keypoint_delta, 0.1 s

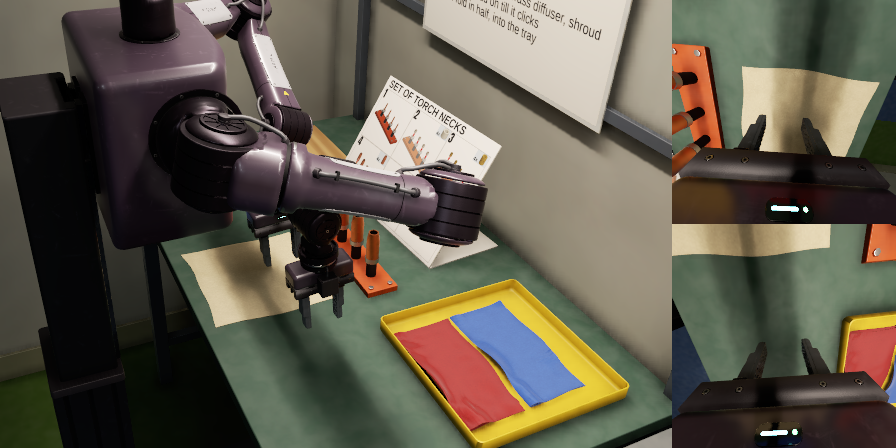R 5 883 1060, 7 100 3, 90 -8 42, 50. L -79 882 1242, 7 100 3, -90 8 -42, 51. Base. Camera 970, 2 54 84, 100 -3 0

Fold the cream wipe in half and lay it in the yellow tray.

R476502537495500498495502498 L475503538496500497496503497 B500500500
